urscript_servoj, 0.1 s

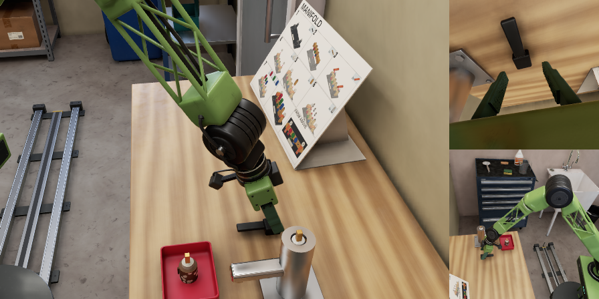R joints 1 40 106 23 16 -39, 916 6 924, 34 10 -93, -28 96 0, 68. Torso joints 621. Camera 908 -646 1616, -11 77 -63, 99 15 0
servoj([0.0231, 0.6905, 1.8513, 0.4020, 0.2717, -0.6794])
rq_move(89)
set_torso([0.621])

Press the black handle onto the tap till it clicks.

servoj([0.0232, 0.6959, 1.8526, 0.4108, 0.2660, -0.6884])
